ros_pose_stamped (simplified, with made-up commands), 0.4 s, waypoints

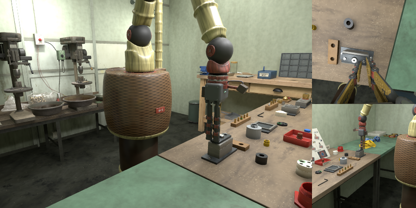R 586 -95 906, 1 0 -100, 25 -97 1, 16. Base. Camera 963 -682 1174, -74 63 -23, 65 76 -1
pose: {position: {x: 0.5865, y: -0.0947, z: 0.9057}, orientation: {x: 0.992, y: 0.128, z: 0.002, w: 0.002}}
gripper: {position: 0.0158}
base: {forward: 0.0000, left: 0.0000, turn_left: 0.000}

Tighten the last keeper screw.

pose: {position: {x: 0.5911, y: -0.0993, z: 0.9063}, orientation: {x: 0.833, y: 0.553, z: 0.002, w: 0.001}}
gripper: {position: 0.0138}
base: {forward: 0.0001, left: 0.0001, turn_left: 0.000}
